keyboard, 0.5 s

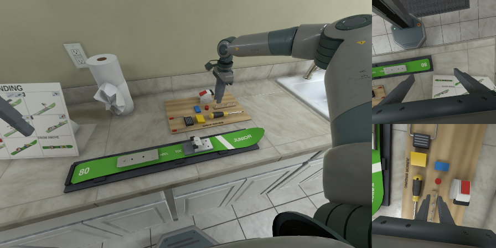R 174 451 620, 0 100 -1, -24 1 97, 24. L -453 251 204, 0 100 0, -97 0 -24, 128. Base. Head -14 46. Camera 525, 0 72 69, 100 0 0

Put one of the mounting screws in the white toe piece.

R> f9
